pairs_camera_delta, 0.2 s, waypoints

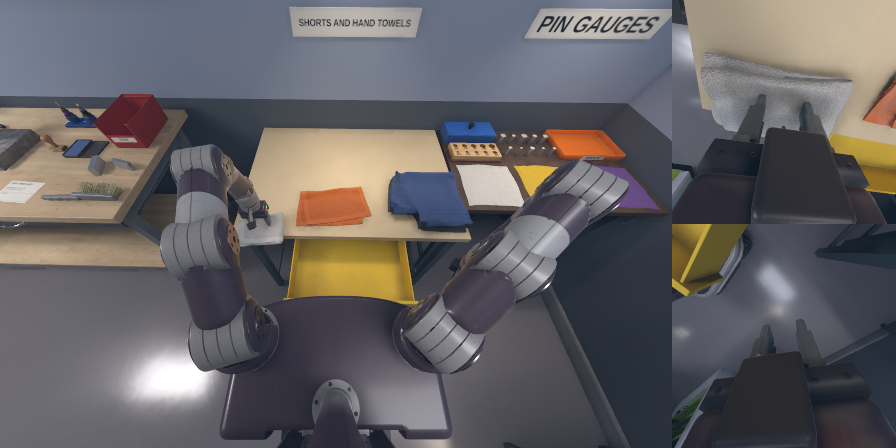R 418 202 800, 0 55 84, 55 -70 46, 35. L -301 -7 906, 0 48 88, 100 -3 2, 49. Base. Head 0 58. Camera 1592, 0 -53 -85

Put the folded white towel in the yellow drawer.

R: position x=+0 y=+0 z=+0 rotation rx=+0.1 ry=+0.0 rz=+0.0 | L: position x=+0 y=-2 z=-3 rotation rx=-0.1 ry=-0.3 rz=-0.4 grip=+1 | base forward=+0 left=+0 turn_left=+0.0
